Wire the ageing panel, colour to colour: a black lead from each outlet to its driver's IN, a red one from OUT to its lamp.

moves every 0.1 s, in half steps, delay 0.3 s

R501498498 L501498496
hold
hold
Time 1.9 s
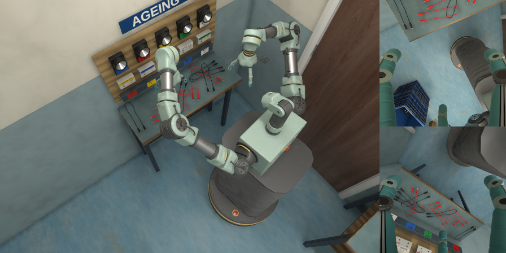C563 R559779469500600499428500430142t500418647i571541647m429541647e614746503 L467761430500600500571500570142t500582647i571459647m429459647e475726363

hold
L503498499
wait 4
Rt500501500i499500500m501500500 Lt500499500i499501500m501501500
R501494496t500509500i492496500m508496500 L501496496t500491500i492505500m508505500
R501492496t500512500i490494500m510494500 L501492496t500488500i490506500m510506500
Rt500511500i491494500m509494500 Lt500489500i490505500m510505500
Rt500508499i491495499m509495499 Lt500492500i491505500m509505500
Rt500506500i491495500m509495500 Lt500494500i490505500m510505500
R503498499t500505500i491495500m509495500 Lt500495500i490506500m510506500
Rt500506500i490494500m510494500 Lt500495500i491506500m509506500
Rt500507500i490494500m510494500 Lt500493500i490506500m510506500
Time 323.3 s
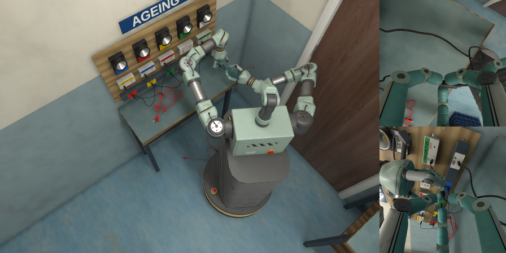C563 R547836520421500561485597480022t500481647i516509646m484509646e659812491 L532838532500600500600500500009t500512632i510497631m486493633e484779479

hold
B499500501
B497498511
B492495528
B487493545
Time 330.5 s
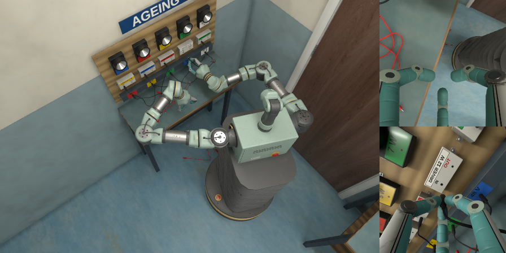C563 R488822529440500580500600499007t500489646i510506647m490506646e592805490 L481839457528594521596474490029t500523632i520489632m480488632e432797384

L475516446
L489506474
hold
L503498499500500500500
hold
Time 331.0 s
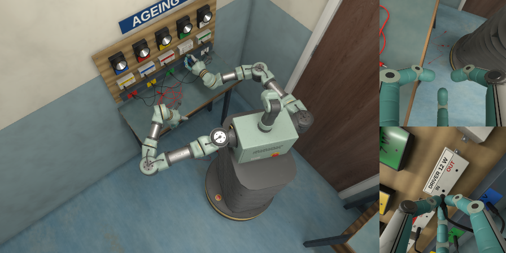C563 R484821534441500581500600500007t500489646i510506647m490506646e587804488 L470846435538588529592467480029t500523632i520489632m480488632e439809350

hold
hold
hold
hold
R504498499
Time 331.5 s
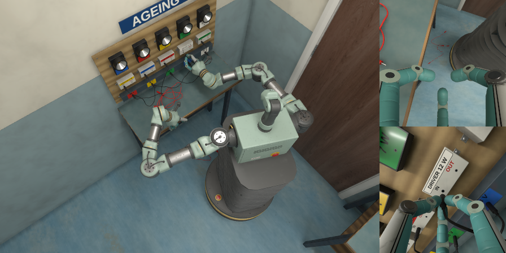C563 R484821534441500581500600500007t500489646i510506647m490506646e587804488 L470847434538588529592467480029t500523632i520489632m480488632e439809349

L504496501
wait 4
Rt500514493i483490489m517491490
Rt500520488i475485481m524486482
hold
Rm524486482
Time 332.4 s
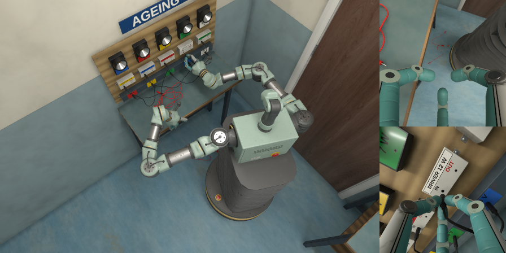C563 R484821535441500581500600500006t500489646i510506646m490506646e587804488 L470847435538588528592467480029t500523632i520489632m480488632e439809350

Ri475485481
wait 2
R499494502498502499500
R494494506497502497500
R490494512497502497500
R489496515
R491496516
R493496515
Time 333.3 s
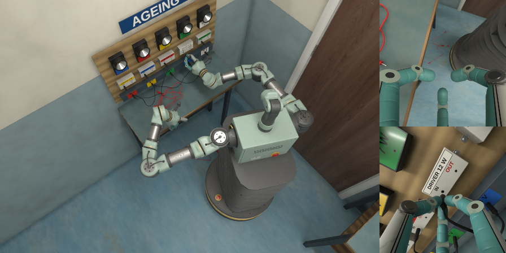C563 R484821535442501581500600499005t500490646i510506646m491505646e587804488 L470847435538588528592467480029t500523632i520489632m480488632e439809350

R493498517
R490498518
R488500524
R488500526 L500498500
R490500526
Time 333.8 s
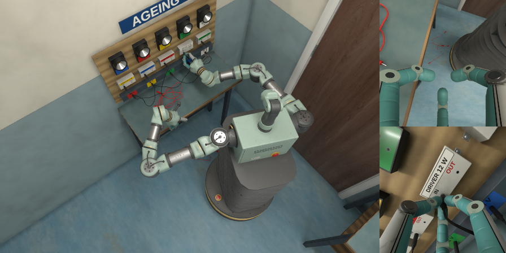C563 R481821538442502581501600499005t500490646i510506646m491505646e584803486 L470847435538588529592467480029t500523632i520489632m480488632e439809350

R492500518
R501498504
R506496495
R508496494
hold
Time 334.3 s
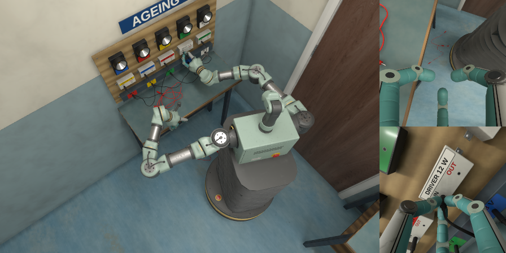C563 R480821540442502581501600499005t500490646i510506646m491505645e582804485 L471846434538588529592467480029t500523632i520489632m480488632e439809350

hold
hold
hold
Rt500515492i481489487m519490488 L500504487497498501500
Rt500505497i493496496m507496496 L498516474493494502500
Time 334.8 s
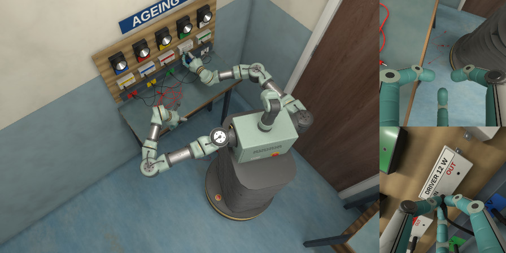C563 R480821540442502581501600498005t500490646i510506646m491505645e583803486 L470847435538588528592467480029t500523632i520489632m480488632e439809350

Rt500499500i501500500m499500500 L491536447486488506500
Rt500498500i502501500m498501500 L485554426478482510500
R507496492t500497500i502501500m498501500 L481574406471476512500e532504439
R511496485t500501499i499500499m501500499 L481590400466474515500e531498441
R522496471t500496500i503502500m497502500 L490608407464474516500e522498463
